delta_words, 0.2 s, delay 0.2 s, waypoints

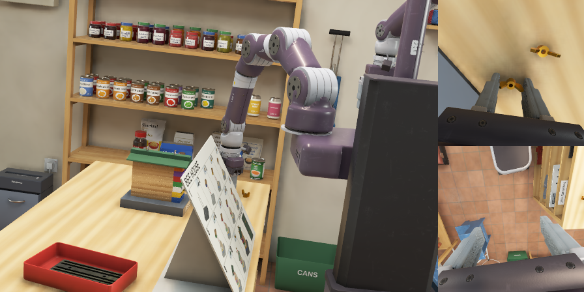R 505 254 1748, 0 100 0, -100 0 1, 94. L 83 594 1830, 0 100 1, 62 1 -79, 38. Base. Camera 611, 2 24 97, 99 -10 0

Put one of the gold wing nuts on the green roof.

R right 0 tipaway 0 L left 5 up 57 near 3 tipnear 1 cw 1 close 8 B500500499
